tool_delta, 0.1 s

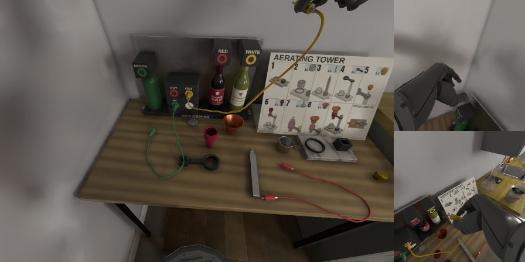R 194 59 352, -24 82 52, 92 1 40, 4, tips 17 34 124, 16 59 125, 7 45 63, -10 43 56, -22 42 51. L -149 23 471, -3 49 87, 93 34 -16, 17, tips 15 -24 124, 15 -70 125, 7 -44 74, -10 -40 66, -22 -40 59. Base. Head -7 44. Camera 1351, 0 74 68, 100 -1 0

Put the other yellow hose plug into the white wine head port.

R533526541489501513497t502517494i503483494m500500500r500500500l500500500 L500500501500500500499t500500500i500500500m500500500r500500499l500500500 B500500500
